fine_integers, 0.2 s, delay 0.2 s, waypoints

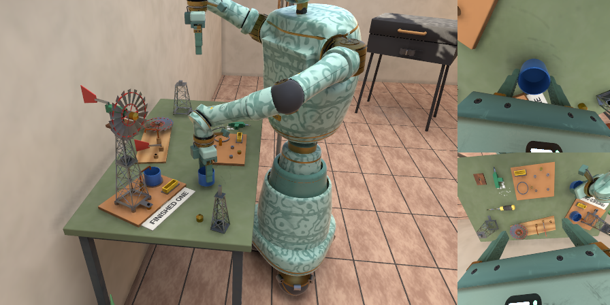R 425 -123 412, 0 0 -100, 44 90 0, 110. L 523 113 43, -1 1 -100, 10 100 1, 56. Base. Camera 939 1034 729, -41 -75 -51, -88 48 0
42506,-12252,41225,7054,30605,-61,11000,52273,11329,4250,-1545,-31261,-91,5615,0,0,0

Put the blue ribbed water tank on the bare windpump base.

43703,-11310,41625,8718,30160,-25,11000,50358,7817,7250,-2920,-31180,-73,4620,25,-12,11
